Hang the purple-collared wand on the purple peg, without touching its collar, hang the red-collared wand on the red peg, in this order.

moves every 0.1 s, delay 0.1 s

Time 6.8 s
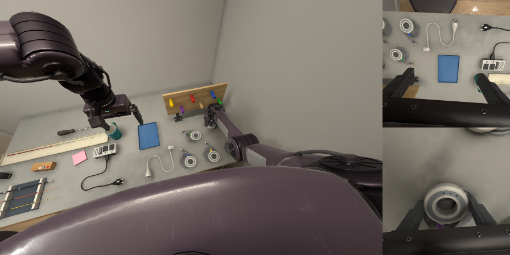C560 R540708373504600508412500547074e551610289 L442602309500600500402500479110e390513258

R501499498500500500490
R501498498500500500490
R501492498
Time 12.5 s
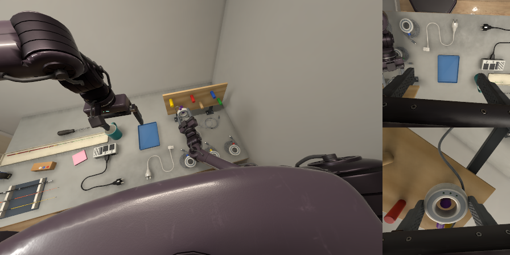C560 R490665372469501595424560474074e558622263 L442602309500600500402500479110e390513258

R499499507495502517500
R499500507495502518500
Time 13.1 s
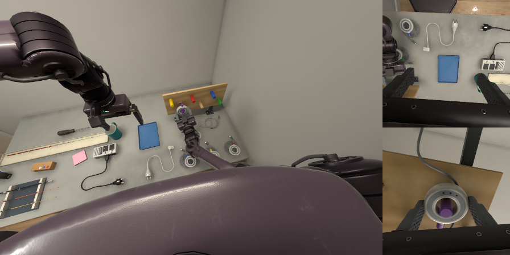C560 R488666378472500596406519473074e548621263 L442602309500600500402500479110e391513258

R500502501497501510500
R501502500498501507500
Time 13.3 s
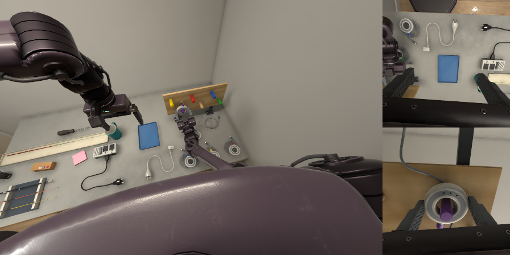C560 R488667378473500596404511473074e547621263 L442602309500600500402500479110e391513258

hold
hold
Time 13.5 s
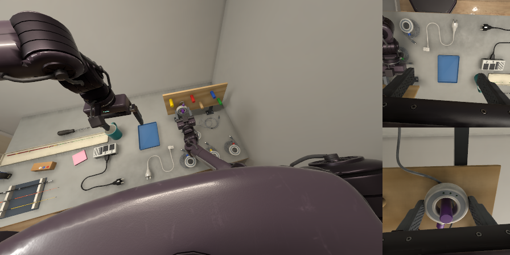C560 R488667379474500597404505474074e546621264 L442602309500600500402500479110e391513258

hold
R501500499500500500536
hold
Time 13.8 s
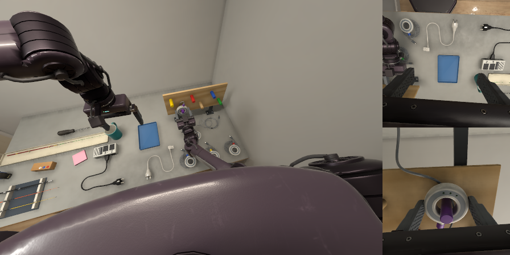C560 R488667379474500597404505474074e546621264 L442602309500600500402500479110e390513259

hold
hold
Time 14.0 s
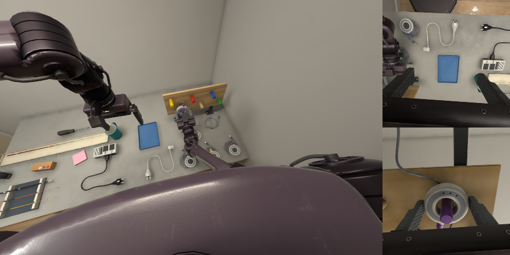C560 R488668379474500597404505474091e545621264 L442602309500600500402500479110e390513259

hold
hold
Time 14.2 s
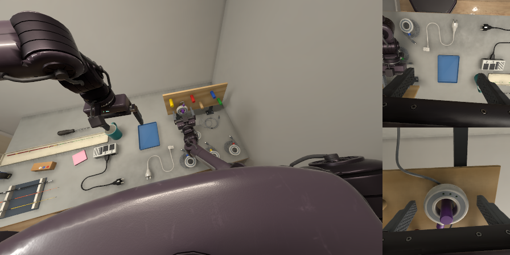C560 R488668379474500597404505474110e545621264 L442602309500600500402500479110e391513258

hold
hold
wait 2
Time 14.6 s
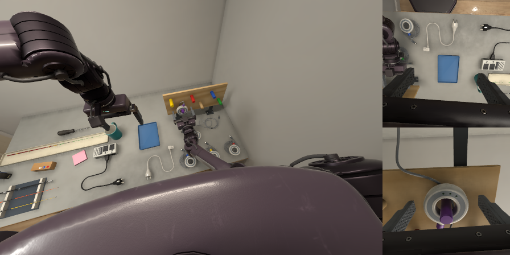C560 R488668379474500597404505474110e546621264 L442602309500600500402500479110e391513259

R502498499
hold
hold
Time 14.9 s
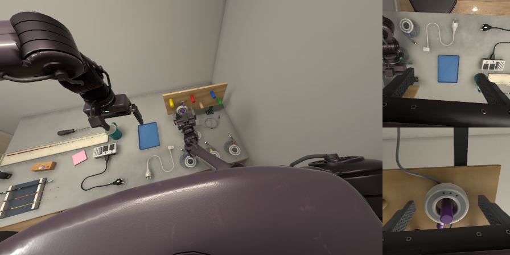C560 R488667379474500597404505474110e546621263 L442602309500600500402500479110e391513258

hold
R503499493500500500483
R505499485
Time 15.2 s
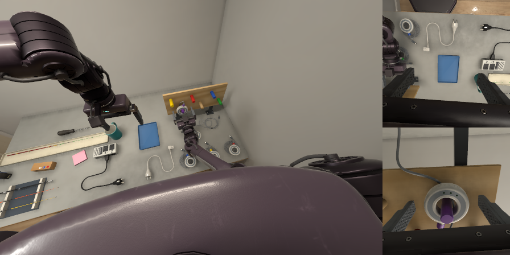C560 R488667378474500597404505474110e547621263 L442602309500600500402500479110e391513258

R509499472
R513499461e523506473
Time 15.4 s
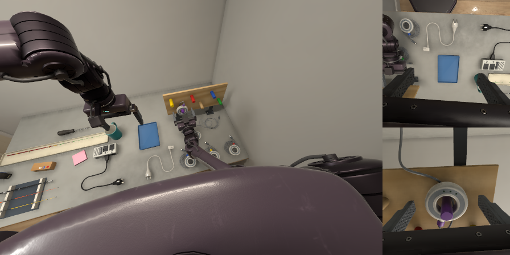C560 R489667374474500597404505474110e550622257 L442602309500600500402500479110e391513258

R518501453498501500500e529504468
R523502454495502499500e532501465
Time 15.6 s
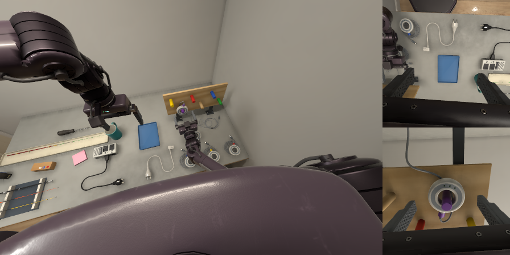C560 R492667365474501597404505474093e557624250 L442602309500600500402500479110e391513258

R526504463490503497500e531498468
R527506474485503496500
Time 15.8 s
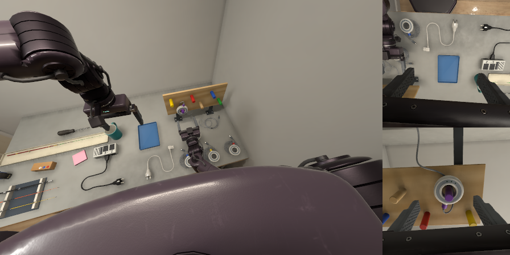C560 R497668355476507597403505475093e564623243 L442602309500600500402500479110e390513259

R528507481483504496500
R530508485483505496500
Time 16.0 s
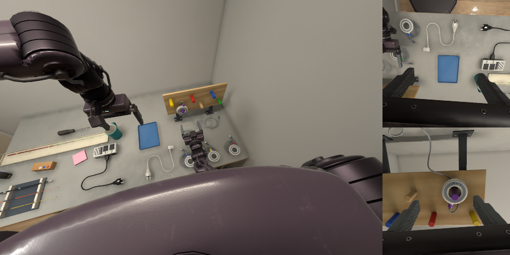C560 R503670350479520596403505477093e570622238 L442602309500600500402500479110e390513259

R532508486483505496500
R534508486482504496500
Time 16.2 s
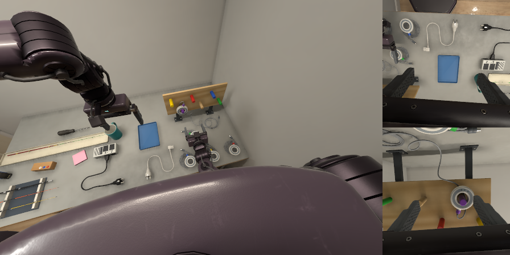C560 R510672347483533593402505480093e575621234 L442602309500600500402500479110e390513259

R537508487482504497500
R539508488483505497500
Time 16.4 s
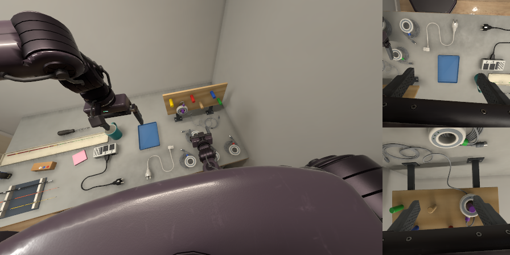C560 R515673345486543589402505482093e577620233 L442602309500600500402500479110e390513259

R538509487482505497500
R536509487482505498500
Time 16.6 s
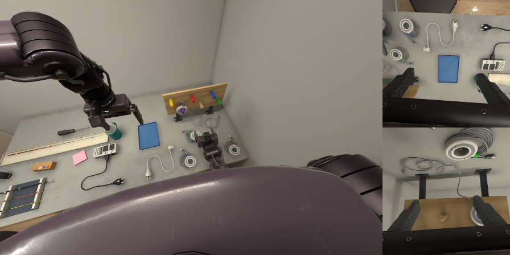C560 R526676341491558581401505485093e583617230 L442602309500600500402500479110e390513259

R534508487482505498500
R533508486482505499500
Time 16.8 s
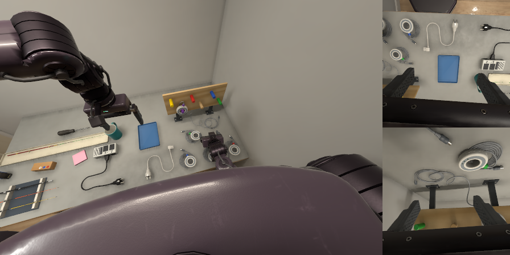C560 R532677339494566575401505488093e585616229 L442602309500600500402500479110e390513259

R533508485482505499500
R533508486482505499500
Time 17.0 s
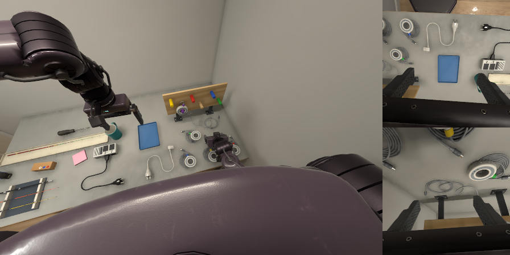C560 R541679336498578562400504492093e588614227 L442602309500600500402500479110e390513259

R534508486482505500500
R535507486482506500500
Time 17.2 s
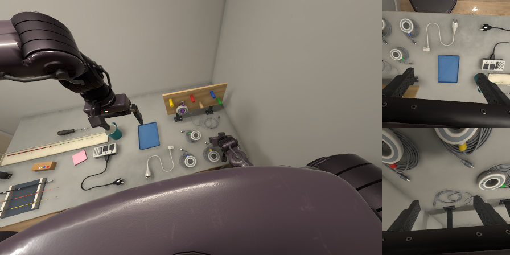C560 R546681333500584554400504494093e588614226 L442602309500600500402500479110e390513259

R535508486482506501500
R534509487482506501500
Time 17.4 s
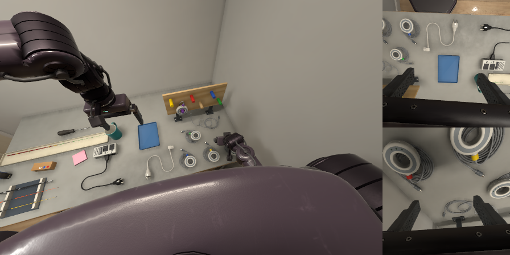C560 R556683330503592539400503499093e578616223 L441602309500600500402500479110e390513259

R533510487482506502500
R531509488483507502500
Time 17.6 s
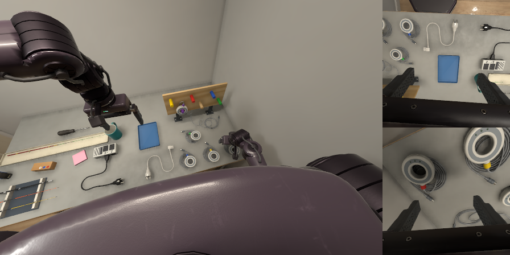C560 R564685327503597526400502503093e568620226 L442602309500600500402500479110e390513259

R526509488484507502500
R522509489486506503500
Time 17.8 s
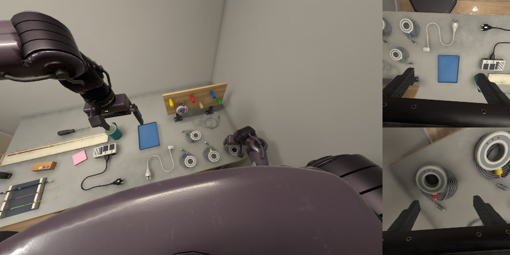C560 R571687324502599513400501509093e561622230 L442602309500600500402500479110e390513259

R516508491490504502500
R511506493495502501500
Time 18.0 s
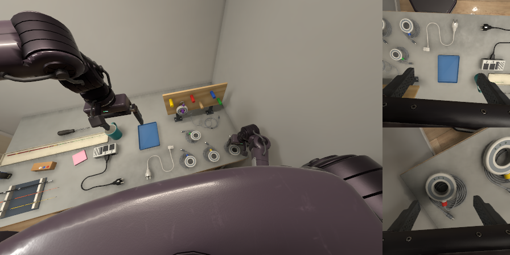C560 R574689322501600505401500512093e558622233 L442602309500600500402500479110e390513259

R506503496498501500500
hold
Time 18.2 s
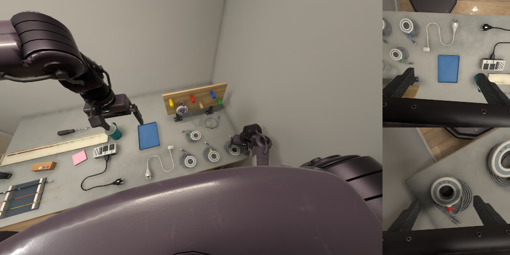C560 R577691320500600501401499514093e557623235 L442602309500600500402500479110e390513259

hold
hold
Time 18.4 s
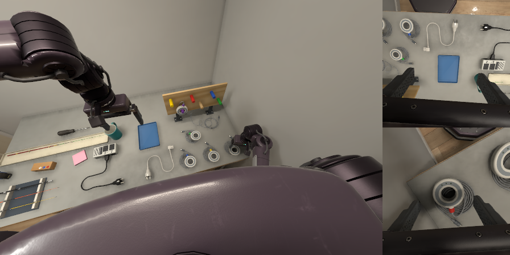C560 R577691321500600500401500514093e557623235 L442602309500600500402500479110e390513259

R500500499
hold
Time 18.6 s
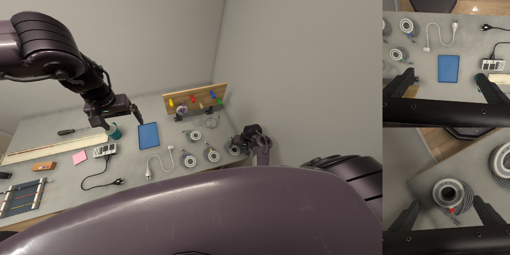C560 R577691321500600500401500514093e557623235 L442602309500600500402500479110e390513259

R500500499
R499500499
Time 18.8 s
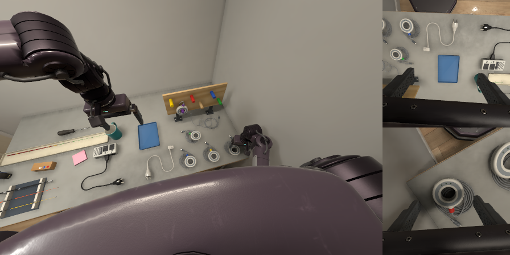C560 R577691321500600500401500514093e557623235 L442602309500600500402500479110e390513259

hold
hold
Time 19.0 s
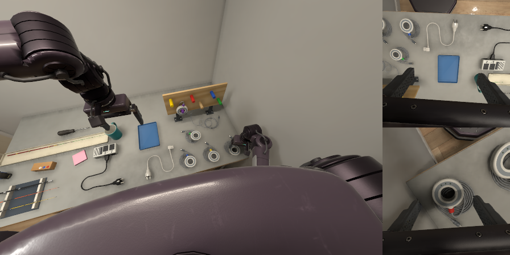C560 R576691321500600500401500514093e557623235 L442602309500600500402500479110e390513259

hold
R500504499
R500509500
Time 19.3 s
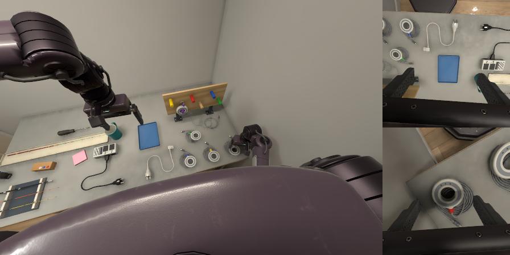C560 R576691321500600500401500514093e557623235 L442602309500600500402500479110e390513259

R500518502500501500500
R499524504500503500500
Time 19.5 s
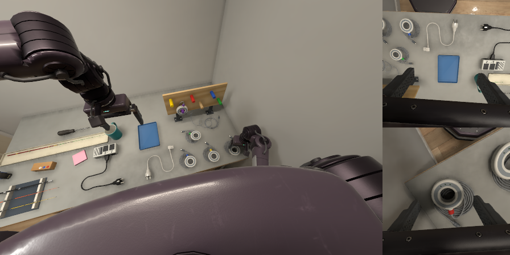C560 R576694321500600500401500514093e560623236 L442602309500600500402500479110e390513259

R499527503
R500526502
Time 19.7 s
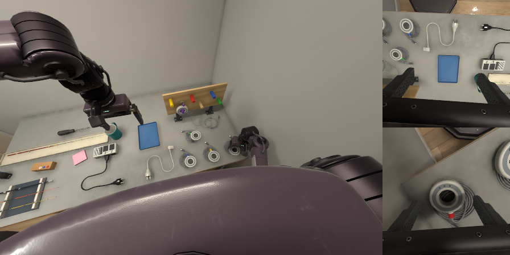C560 R576700322500600500401500517093e563623237 L442602309500600500402500479110e390513259

R500519500
R500511499
